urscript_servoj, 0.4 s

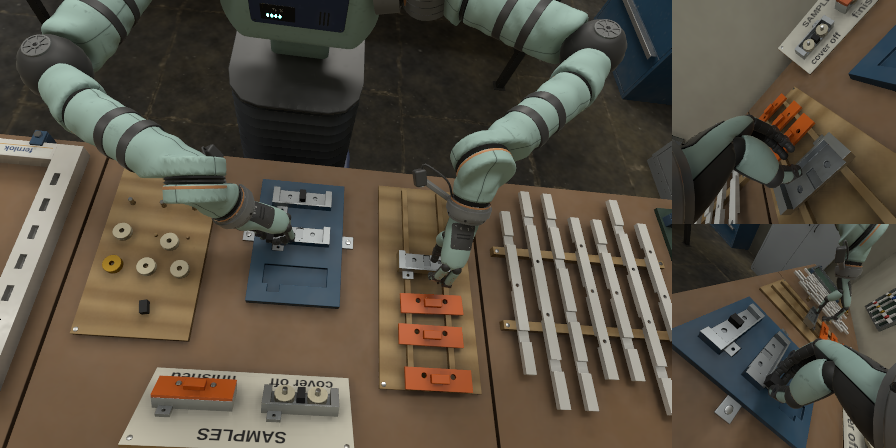R joints 90 41 -65 82 123 -77 -10, 547 -8 53, -1 -8 -100, 3 100 -8, 8, tips 13 30 104, 20 50 105, 5 51 105. L joints 82 81 -71 110 81 -69 78, 578 282 54, 0 -1 -100, -100 -1 0, 17, tips 13 -25 105, 20 -54 105, 6 -54 106. Torso joints 176. Camera 816 52 677, -44 8 -90, -5 99 11
servoj([1.5667, 0.7114, -1.1357, 1.4397, 2.1529, -1.3488, -0.1749]) # right
rq_move(229) # right
set_thumb([0.013, 0.030, 0.104]) # right
set_index([0.020, 0.050, 0.105]) # right
set_middle([0.005, 0.051, 0.105]) # right
servoj([1.4365, 1.4068, -1.2415, 1.9142, 1.4190, -1.2048, 1.3667]) # left
rq_move(202) # left
set_thumb([0.013, -0.025, 0.105]) # left
set_index([0.020, -0.054, 0.105]) # left
set_middle([0.006, -0.054, 0.106]) # left
set_torso([0.176])

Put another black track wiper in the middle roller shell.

servoj([1.6039, 0.6160, -1.1654, 1.4587, 2.0939, -1.3148, -0.0848]) # right
rq_move(255) # right
set_thumb([0.014, 0.037, 0.102]) # right
set_index([0.020, 0.047, 0.104]) # right
set_middle([0.005, 0.049, 0.104]) # right
servoj([1.4386, 1.4044, -1.2423, 1.9152, 1.4182, -1.2091, 1.3714]) # left
rq_move(201) # left
set_thumb([0.013, -0.024, 0.105]) # left
set_middle([0.006, -0.055, 0.106]) # left
